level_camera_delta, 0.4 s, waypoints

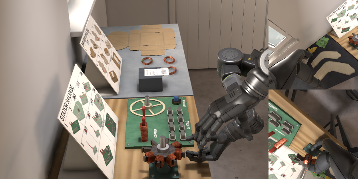R 144 858 1236, -100 1 3, 1 100 1, 45, tips 15 17 124, 23 77 125, 6 76 125, -10 40 66, -22 39 60. L 183 579 864, 0 100 0, 100 0 1, 96, tips 15 12 123, 21 -106 124, 4 -106 125, -13 -107 122, -28 -104 102. Base. Camera 939, -2 45 89, 100 5 0

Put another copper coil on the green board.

R468501498498499501501t500501500i500500500m500499500r500500500l500500500 L500500500 B500500500
